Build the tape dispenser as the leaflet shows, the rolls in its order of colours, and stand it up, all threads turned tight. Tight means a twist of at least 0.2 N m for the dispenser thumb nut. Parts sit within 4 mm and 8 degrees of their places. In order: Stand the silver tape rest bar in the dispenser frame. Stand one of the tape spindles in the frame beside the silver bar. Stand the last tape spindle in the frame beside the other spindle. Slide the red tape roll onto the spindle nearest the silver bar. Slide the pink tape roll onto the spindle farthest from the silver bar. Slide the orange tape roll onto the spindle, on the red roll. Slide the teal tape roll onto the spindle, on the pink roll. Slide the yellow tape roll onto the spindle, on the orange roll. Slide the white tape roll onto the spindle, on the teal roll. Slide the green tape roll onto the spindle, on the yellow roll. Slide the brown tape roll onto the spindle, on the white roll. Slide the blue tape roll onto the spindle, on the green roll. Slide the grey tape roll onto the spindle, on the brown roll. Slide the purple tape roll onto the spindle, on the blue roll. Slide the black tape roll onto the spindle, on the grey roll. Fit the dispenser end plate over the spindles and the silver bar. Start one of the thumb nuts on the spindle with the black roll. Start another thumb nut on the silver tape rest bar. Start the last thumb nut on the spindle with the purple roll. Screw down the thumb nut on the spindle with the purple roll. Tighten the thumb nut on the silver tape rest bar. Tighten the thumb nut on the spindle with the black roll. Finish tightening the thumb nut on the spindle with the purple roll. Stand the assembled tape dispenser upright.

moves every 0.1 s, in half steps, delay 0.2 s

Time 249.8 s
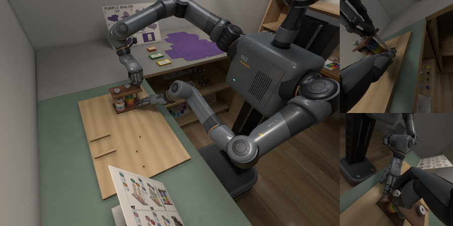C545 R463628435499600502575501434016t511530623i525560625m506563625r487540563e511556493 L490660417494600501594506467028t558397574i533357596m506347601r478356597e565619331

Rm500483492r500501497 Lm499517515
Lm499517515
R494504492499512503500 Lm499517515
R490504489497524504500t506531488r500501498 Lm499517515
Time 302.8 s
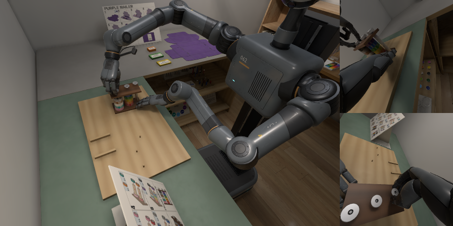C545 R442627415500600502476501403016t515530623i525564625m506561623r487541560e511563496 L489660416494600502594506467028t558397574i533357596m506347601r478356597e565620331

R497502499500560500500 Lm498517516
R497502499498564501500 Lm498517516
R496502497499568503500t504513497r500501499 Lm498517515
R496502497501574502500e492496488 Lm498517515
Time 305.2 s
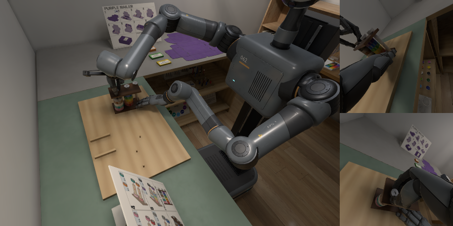C545 R442627415499600500485500599019t515527624i525564625m506562624r486543557e499561461 L489660416494600502594506467028t558397574i533357596m506347601r478356597e565620331

R498494501502418499500t501496500i500504500m500506500r500499503 Lm498518516
R498498501500402500500r500498506 Lm498518516
R498500501498394501500r500498507 Lm498518516
R500502500499392498500r500499506 Lm498518517
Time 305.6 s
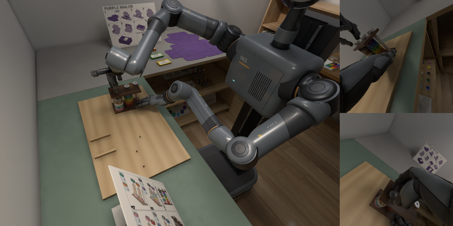C545 R441624415500600500446500584025t516526624i525568625m506566624r487542557e502557470 L489660416494600502594506467028t558397574i533357596m506347601r478356597e565620331

R500502500499392498500m500501501r500500504 Lm498518517
R497504499498390501500e543500577 Lm498518517
R497502499498394501500m500501500 Lm498518516
R498502501497402499500 Lm498517516
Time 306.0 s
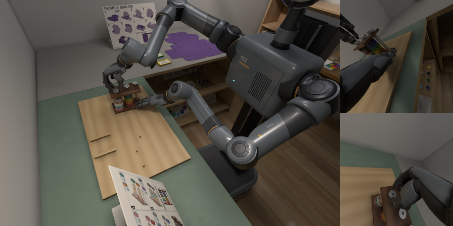C545 R442624415501600501402500519030t517523624i526570625m506569624r487540565e509557490 L489660416494600502594506467028t558397574i533357596m506347601r478356597e565620331

R496502502499408498500 Lm498518516
R495502503499416498500 Lm498517515
R494502501497424499500 Lm498517515
R494502501499428498500 Lm498518515
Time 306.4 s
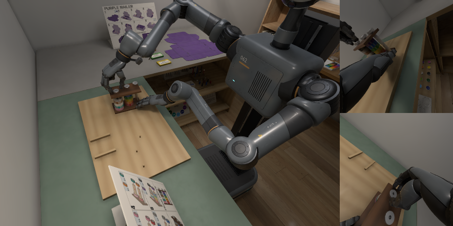C545 R442624415500600502416501446030t517523624i526570625m506570625r487541566e515557499 L489660416494600502594506467028t558397574i533357596m506347601r478356597e565620331

R496500500500426500500 Lm498518516
R497502499500420500500e471538478 Lm498518516
R499502498499414498500 Lm498518516
R498504501501404497500 Lm498518516
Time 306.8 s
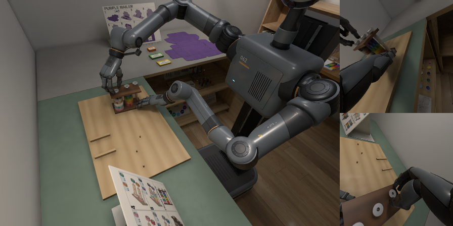C545 R441624416499600502458501409030t517523624i526570625m506570624r487541566e513559498 L489660416494600502594506467028t558397574i533357596m506347601r478356597e565620331

R497500499501394497500 Lm498518516
R497502499501390497500t500501500 Lm498518516
R497504499501390497500 Lm498518516
R498508501504392498500e469518361 Lm498518516
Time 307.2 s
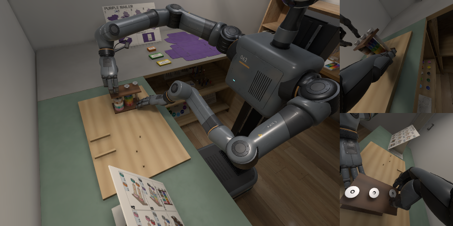C545 R441624416498600501528502404030t517523624i526570625m506570624r487541566e504568486 L489660416494600502594506467028t558397574i533357596m506347601r478356597e565620331

R500510500504402498500e486508364 Lm498518516
R500516500504432498500e495512400 Lm498518516
R501522502504462498500e500512442 Lm498518517
L503520496m498518517
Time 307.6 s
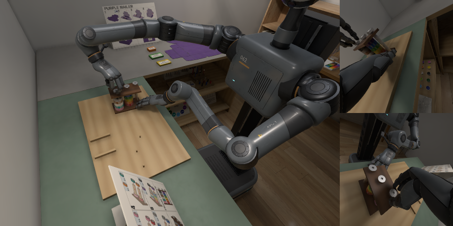C545 R441625415499600499588501453030t517524624i526570625m506570624r487541566e497573459 L489660416494600502594506467028t558397574i533357596m506347601r478356597e565620331

R498506501503496501500 Lm498518517
R498504501 Lm498518516
Lm498517516
Lm498517516
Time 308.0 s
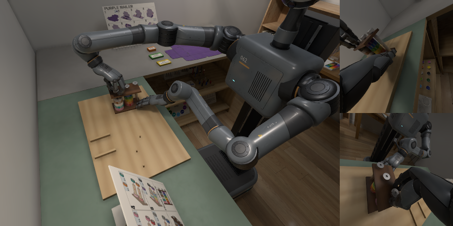C545 R442628416499600500595501469030t517524624i526570625m506570624r487541566e497574452 L489660416494600502594506467028t558397574i533357596m506347601r478356597e565620331

Lm498517516
Lm498518516
R496504502t500499499 Lm498518516
Lm498518516
Lm498517515
Lm498517515
Lm498517515
Rt500500501i500498500m500498500 Lm498517515
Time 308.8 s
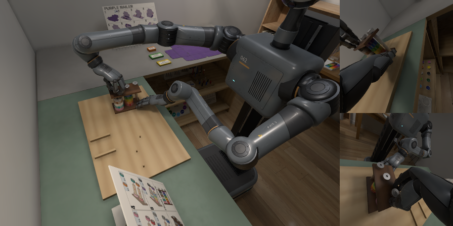C545 R442628416499600501595501469031t517523623i526570625m506570624r487541566e497574452 L489660416494600502594506467028t558397574i533357596m506347601r478356597e565620331

R496504502500502500500t500504501i499495500m500495500 Lm498518515
R496504502500504500500 Lm498518515
R496504500500506500500t500506500i499494500m500495500 Lm498518516
R497504499500508500500t500506500i499494500m500495500 Lm498519517
R497504499500520500500t500506500i499494500m500500499 Lm498519517
R496504500500534500500t501503499i500497499m500498499 Lm498519517
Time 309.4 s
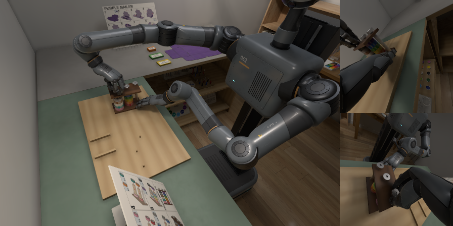C545 R442628416499600501594501466022t517527624i525566625m506566625r487541566e497574453 L489660416494600502594506467028t558397574i533357596m506347601r478356597e565620331

R496504500498556501500t502516495i499492497m500492497r500500499 Lm498519517
R495504498498576501500t504526490i499487495m500486495r500500497e511486599 Lm498519517
R495504498498590501500t504531487i499483494m500484493 Lm498519517
R495504498498598501500r500500497 Lm498519517
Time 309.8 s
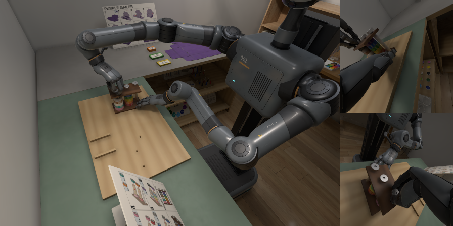C545 R442628416499600502582502443017t516530624i525563625m506564624r487541566e498574463 L489660416494600502594506467028t558397574i533357596m506347601r478356597e565620331

R495504498498598501500r500500497e541470600 Lm498519517
R495504498496596502500 Lm498519517
R493504499496588502500r500500497 Lm498519517
R493504499498580501500 Lm498519517
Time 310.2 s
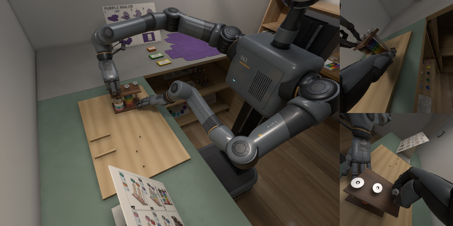C545 R442628416500600503527503404015t516531623i525562625m506563624r487541562e504568486 L489660416494600502594506467028t558397574i533357596m506347601r478356597e565620331

R491504500498572501500r500501497e531472536 Lm498519518
R491504500498564501500e523476524 L503522496m498519518
R492504502498562501500e518484518 Lm498520518
R492504502499560503500t506530487r500501498 Lm498518517
